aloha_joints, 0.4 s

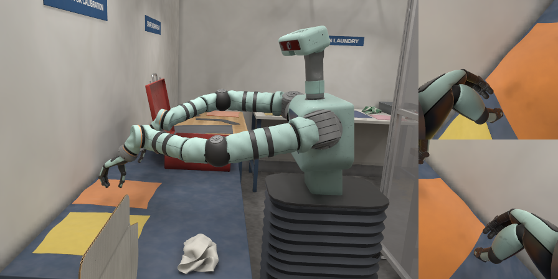R joints 93 37 -90 64 75 -50 74, 705 -97 97, 14 6 -99, 99 8 15, 29, tips 12 19 104, 18 60 105, 3 60 105. L joints 78 26 -50 47 65 -71 54, 719 128 73, 1 0 -100, -100 4 -1, 30, tips 13 -18 104, 18 -61 105, 4 -61 105. Torso joints 250. Base. Camera 346 1336 528, 4 -97 -23, -100 -5 4
[1.362, 0.451, -0.876, 0.819, 1.138, -1.243, 0.938, 0.38, 0.013, -0.018, 0.104, 0.018, -0.061, 0.105, 0.004, -0.061, 0.105, 1.624, 0.651, -1.563, 1.118, 1.301, -0.873, 1.294, 0.36, 0.012, 0.019, 0.104, 0.018, 0.060, 0.105, 0.003, 0.060, 0.105, 0.250, 0.000, 0.000, 0.000]

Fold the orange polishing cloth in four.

[1.359, 0.370, -0.894, 0.646, 1.078, -1.082, 0.840, 0.39, 0.013, -0.018, 0.104, 0.018, -0.062, 0.105, 0.004, -0.061, 0.106, 1.577, 0.475, -1.557, 0.833, 1.389, -0.906, 1.201, 0.38, 0.012, 0.018, 0.104, 0.018, 0.060, 0.105, 0.003, 0.060, 0.105, 0.250, 0.000, 0.000, 0.000]
